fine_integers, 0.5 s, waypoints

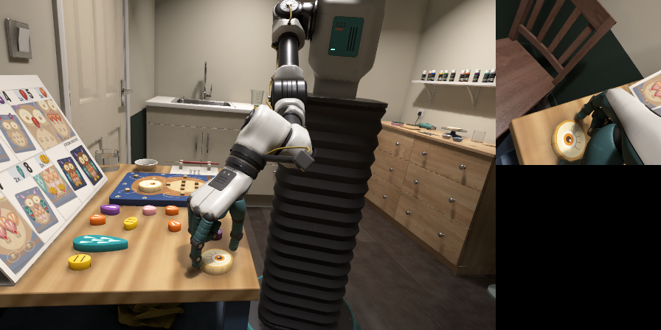R 646 -198 26, 0 -1 -100, 84 -54 0, 42, tips 15 8 124, 15 86 126, 6 43 74, -10 40 66, -21 39 59. Base. Camera 1057 -88 305, -95 -16 -28, -20 98 9
64567,-19801,2610,27477,15115,-19,4206,1530,763,12442,1505,8599,12564,599,4341,7413,-968,4031,6596,-2116,3900,5936,0,0,0

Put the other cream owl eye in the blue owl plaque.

64552,-19825,1617,27452,15146,17,3591,1530,1158,12442,1505,8203,12564,601,4361,7353,-974,4032,6557,-2094,3901,5950,12,17,1
